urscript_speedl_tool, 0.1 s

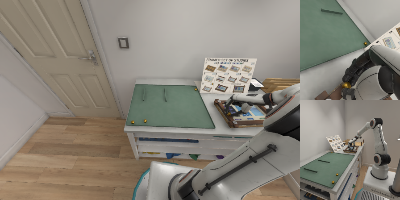R 544 540 416, -1 100 -1, -47 0 89, 13, tips 21 48 177, 34 82 178, 9 83 178, -14 61 80, -31 59 72. Base. Camera 609, 0 71 71, 100 0 0

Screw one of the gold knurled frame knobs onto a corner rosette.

speedl(in_tool([0.000, 0.000, 0.000, 0.00, 0.00, 0.00]), a=5)
rq_move(228)
set_thumb([0.000, -0.018, 0.000])
set_index([0.000, 0.011, 0.000])
set_middle([0.000, 0.016, 0.000])
set_ring([0.000, 0.000, 0.000])
set_little([0.000, 0.000, 0.000])
set_base([0.000, 0.000, 0.00])
